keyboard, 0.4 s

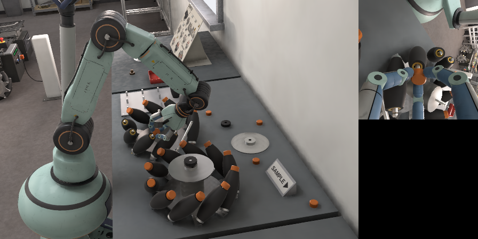R -135 762 1221, -63 71 32, -19 -54 82, 20, tips 0 -17 146, 16 9 146, -16 9 146. Base. Camera 895, -4 51 86, 100 7 0

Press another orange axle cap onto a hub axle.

> a14 f18 w6 l1 x15
